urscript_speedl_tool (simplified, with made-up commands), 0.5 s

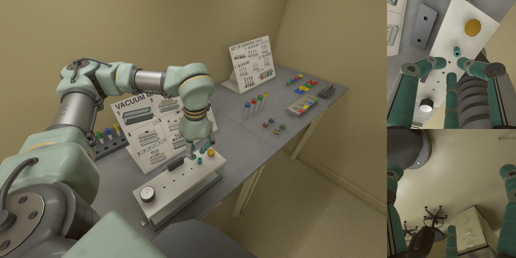R 529 171 -80, 0 100 0, 89 0 -45, 142, tips 0 -84 145, 73 42 146, -72 42 146. L 6 426 360, 2 100 2, 99 -2 10, 21, tips 0 19 146, 16 -9 146, -16 -9 147. Base. Head 35 42. Camera 612, 0 68 74, 100 0 0

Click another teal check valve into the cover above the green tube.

right: speedl(in_tool([-0.001, -0.002, -0.001, 0.00, 0.00, 0.00]), a=5)
right: rq_move(0)
right: set_thumb([0.000, 0.000, 0.000])
right: set_index([0.000, 0.000, 0.000])
right: set_middle([0.000, 0.000, 0.000])
left: speedl(in_tool([-0.005, -0.226, -0.015, 0.00, 0.01, -0.02]), a=5)
left: rq_move(218)
left: set_thumb([0.000, 0.000, 0.000])
left: set_index([0.000, 0.000, 0.000])
left: set_middle([0.000, 0.000, 0.000])
set_base([0.000, 0.000, 0.000])
set_head([0.00, 0.00])
